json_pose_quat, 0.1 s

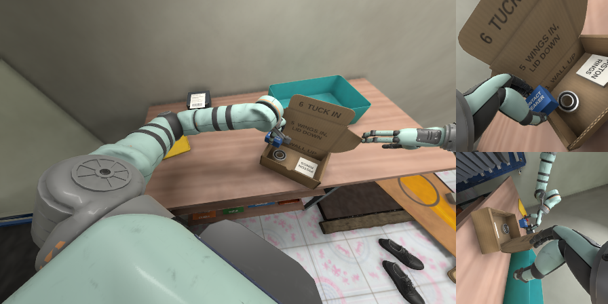R 579 -157 979, 32 44 -84, -38 87 31, 60, tips 13 3 104, 18 75 106, 4 76 105. L 511 119 914, 0 0 -100, -99 11 0, 37, tips 13 -12 105, 17 -62 105, 3 -62 106. Base. Head 33 50. Camera 119 42 1365, 45 35 -82, 54 -84 -7
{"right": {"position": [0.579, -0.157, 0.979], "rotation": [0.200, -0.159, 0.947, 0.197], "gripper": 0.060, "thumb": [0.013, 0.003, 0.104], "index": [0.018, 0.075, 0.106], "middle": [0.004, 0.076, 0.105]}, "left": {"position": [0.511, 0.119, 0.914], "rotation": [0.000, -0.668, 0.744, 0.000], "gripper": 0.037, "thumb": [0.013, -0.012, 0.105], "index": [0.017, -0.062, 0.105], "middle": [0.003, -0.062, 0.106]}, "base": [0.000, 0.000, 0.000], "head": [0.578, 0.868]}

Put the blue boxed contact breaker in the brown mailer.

{"right": {"index": [0.018, 0.076, 0.105]}, "left": {"position": [0.511, 0.085, 0.900], "rotation": [0.001, -0.700, 0.714, 0.001], "gripper": 0.022, "thumb": [0.014, -0.032, 0.101], "index": [0.017, -0.050, 0.102], "middle": [0.003, -0.054, 0.104]}, "head": [0.576, 0.868]}
